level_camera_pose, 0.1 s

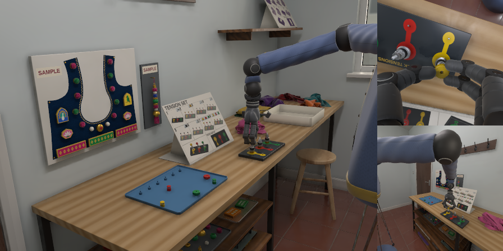R 286 514 1531, 0 100 0, -40 0 -92, 14, tips 0 -19 157, 15 18 160, -15 17 160. Camera 581, -1 26 96, 100 4 0
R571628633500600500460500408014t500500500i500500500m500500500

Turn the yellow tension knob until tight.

R572629633500600500426500432000t500511494i500490495m500490495
